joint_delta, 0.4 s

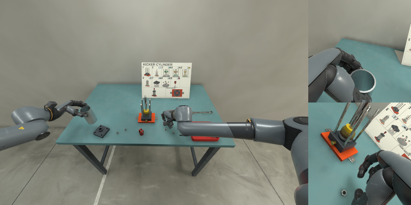R joints 61 59 -87 112 30 -48 73, 567 -83 64, 0 1 -100, 94 33 0, 12, tips 17 27 107, 26 66 109, 6 43 74, -13 40 67. L joints 0 103 -31 114 59 -2 91, 564 388 182, 29 -64 -71, -91 -41 0, 49, tips 17 -13 124, 26 -79 125, 6 -79 125, -13 -42 57. Torso joints 672. Base. Head 0 42. Camera 134 0 634, 74 0 -67, 0 -100 0

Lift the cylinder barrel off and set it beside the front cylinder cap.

R502501501503502498500501t500500500i500501500m500500500r500500500 L332462641464447509527485t503475496i499510498m500514496r500499499 T498 E500500
